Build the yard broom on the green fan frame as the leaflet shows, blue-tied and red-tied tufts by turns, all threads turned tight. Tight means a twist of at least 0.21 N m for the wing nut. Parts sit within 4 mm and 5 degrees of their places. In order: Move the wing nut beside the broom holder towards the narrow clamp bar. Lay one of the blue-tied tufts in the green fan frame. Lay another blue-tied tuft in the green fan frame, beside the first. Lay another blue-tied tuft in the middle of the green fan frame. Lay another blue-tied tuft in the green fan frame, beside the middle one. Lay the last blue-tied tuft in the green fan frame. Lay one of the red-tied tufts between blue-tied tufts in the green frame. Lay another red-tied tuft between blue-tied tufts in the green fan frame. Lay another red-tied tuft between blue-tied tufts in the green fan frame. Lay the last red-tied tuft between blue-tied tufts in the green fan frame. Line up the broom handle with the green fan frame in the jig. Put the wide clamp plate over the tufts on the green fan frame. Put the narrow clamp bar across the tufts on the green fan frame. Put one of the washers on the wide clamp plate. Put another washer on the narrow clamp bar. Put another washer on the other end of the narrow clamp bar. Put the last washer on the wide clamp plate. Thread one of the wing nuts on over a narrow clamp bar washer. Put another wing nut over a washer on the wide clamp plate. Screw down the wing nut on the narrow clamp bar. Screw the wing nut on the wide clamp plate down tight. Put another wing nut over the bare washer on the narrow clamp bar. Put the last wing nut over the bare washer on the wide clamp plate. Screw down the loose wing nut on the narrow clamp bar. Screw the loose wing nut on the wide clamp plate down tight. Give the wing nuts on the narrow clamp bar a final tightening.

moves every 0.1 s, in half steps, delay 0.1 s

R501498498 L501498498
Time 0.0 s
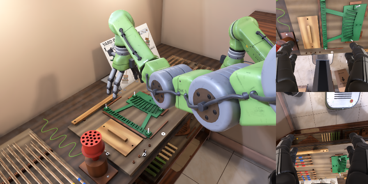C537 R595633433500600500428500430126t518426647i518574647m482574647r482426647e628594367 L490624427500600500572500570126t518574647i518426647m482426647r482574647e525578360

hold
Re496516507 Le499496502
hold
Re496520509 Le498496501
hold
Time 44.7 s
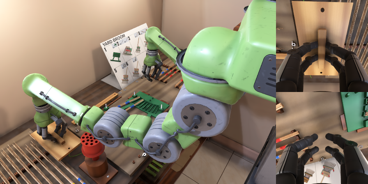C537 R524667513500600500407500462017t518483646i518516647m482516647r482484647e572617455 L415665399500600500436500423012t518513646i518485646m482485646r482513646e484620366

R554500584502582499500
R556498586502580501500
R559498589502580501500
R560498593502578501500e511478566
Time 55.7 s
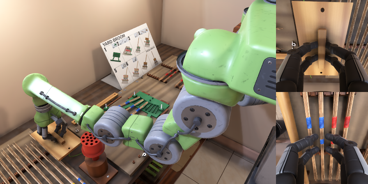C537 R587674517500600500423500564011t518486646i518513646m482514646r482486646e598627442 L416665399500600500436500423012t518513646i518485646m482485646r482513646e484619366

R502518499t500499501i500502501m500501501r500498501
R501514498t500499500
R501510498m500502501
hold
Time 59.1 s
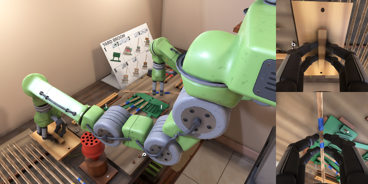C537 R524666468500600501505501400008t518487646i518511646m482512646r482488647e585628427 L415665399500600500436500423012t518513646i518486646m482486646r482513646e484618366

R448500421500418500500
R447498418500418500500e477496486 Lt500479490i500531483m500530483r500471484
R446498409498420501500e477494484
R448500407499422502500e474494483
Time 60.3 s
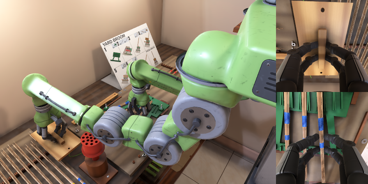C537 R503674436500600500585500448008t518487646i518511646m482512646r482488647e576629421 L415665399500600500436500423012t518513647i518486646m482486646r482513646e484619366

R502506499
R502512499500502500500
R504516499
R504514499500502500500
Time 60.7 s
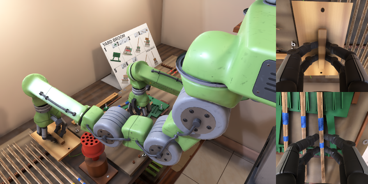C537 R503676436501600500585500447008t518487646i518511646m482512646r482488647e576631421 L415665399500600500436500423012t518513647i518486646m482486646r482513646e484619366

R504512501
R502508501
hold
hold
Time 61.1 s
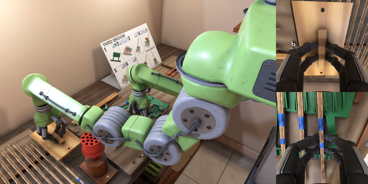C537 R503678436501600500585500447008t518487646i518511646m482512646r482488647e577632421 L415665399500600500436500423012t518513647i518486646m482486646r482513646e484619366

hold
Rt500501500i500499500m500498500r500503499
R504496499t500501500i500499500m500499500r500501500
R502494499t500499500i500501500m500501500r500499500
R502490499t500498500i500502500m500502500r500498500
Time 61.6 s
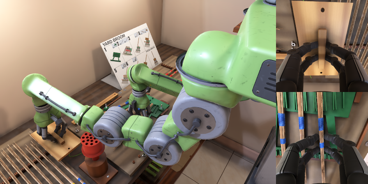C537 R503678436501600500585500447009t518487647i518512646m482512647r482487647e577631421 L415665399500600500436500423012t518513647i518486646m482486646r482513646e484619366

R502474499t500497500i500503500m500503500r500497500
R506460505500502500500
R519452524500514500500i500502500r500498500
R537454548500530500500m500501500
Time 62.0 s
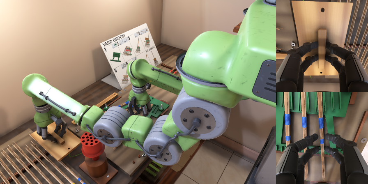C537 R504671438501600500582500443014t518484647i518515646m482515647r482485647e577627421 L415665399500600500436500423012t518513647i518486646m482486646r482513646e484619366

R552470572500552500500i500501500m500501500
R561488586500570500500i500501500e530496516 Le498496501
R563498588500578500500e529502514
R562500584500580500500e524506512
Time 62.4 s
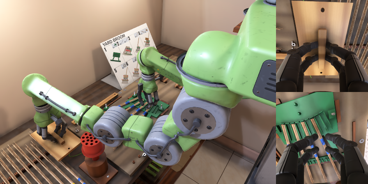C537 R516667454500600500548500412016t518484647i518516646m482516647r482484647e584625424 L416665399500600500436500423012t518513647i518486646m482486646r482513646e484618366

R562500578502580499500e522504510
R561500572501580498500e517506510 Le498498501
R561498568501580498500e514504511
R561500566502580499500e514502511
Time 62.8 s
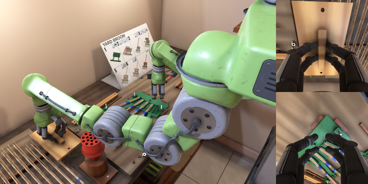C537 R529667470500600500491500400016t518484647i518516646m482516647r482484647e589626426 L415665399500600500436500423012t518513647i518486646m482486646r482513646e484618366

R562500563502580499500
R565498560500580500500
R566498556500580500500
R568500555502580499500
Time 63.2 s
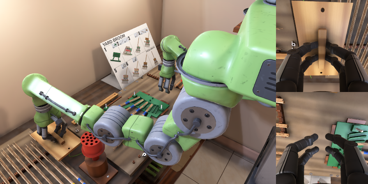C537 R543667483500600499436499423016t518484647i518516646m482516647r482484647e592624427 L416665399500600500436500423012t518513647i518486646m482486646r482513646e484618366

R570500555502578499500
R573500552502578499500e506494505 Le496508501
R575498549500580500500
R579498550500580500500
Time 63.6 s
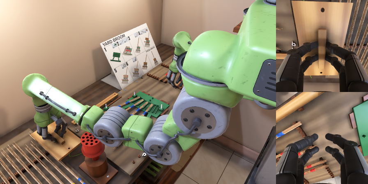C537 R558667494499600500404499472016t518484647i518516646m482516647r482484647e595623428 L415665399500600500436500423012t518513647i518486646m482486646r482513646e483619366

R584498551501580498500 Lr499470483
R587500550501578498500
R591500548502578499500
R596500549502576499500
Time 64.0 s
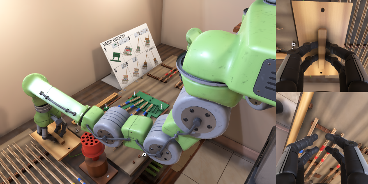C537 R574667503500600500403500523016t518484647i518516646m482516647r482484647e597622431 L416665399500600500436500423012t518513647i518486646m482486646r482513646e483619366

R590506545500566500500
R578514538500552500500
R548526523501528498500
R521532508
